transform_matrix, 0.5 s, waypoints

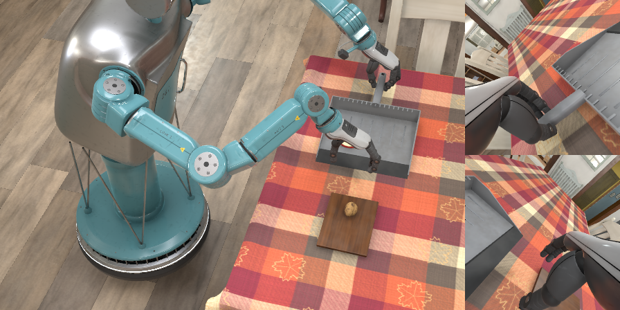R 726 -162 94, 2 0 -100, 100 -3 2, 78, tips 15 0 124, 21 93 125, 4 93 126. L 750 186 55, 2 0 -100, -100 0 -2, 17, tips 15 -27 125, 21 -58 126, 4 -59 126. Camera 838 -1346 1368, -23 65 -73, 96 29 -5
right matrix: 0.032 0.999 0.019 0.726 0.999 -0.032 -0.002 -0.162 -0.001 0.019 -1.000 0.094; gripper: 0.078; thumb: 0.015 0.000 0.124; index: 0.021 0.093 0.125; middle: 0.004 0.093 0.126
left matrix: -0.001 -1.000 0.017 0.750 -1.000 0.001 -0.001 0.186 0.001 -0.017 -1.000 0.055; gripper: 0.017; thumb: 0.015 -0.027 0.125; index: 0.021 -0.058 0.126; middle: 0.004 -0.059 0.126

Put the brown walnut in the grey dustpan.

right matrix: -0.088 0.996 0.017 0.746 0.996 0.088 0.000 -0.250 -0.001 0.017 -1.000 0.091; thumb: 0.015 0.001 0.124
left matrix: 0.000 -1.000 0.017 0.750 -1.000 0.000 0.000 0.186 0.000 -0.017 -1.000 0.055; gripper: 0.002; thumb: 0.016 -0.042 0.121; index: 0.021 -0.050 0.123; middle: 0.004 -0.053 0.123
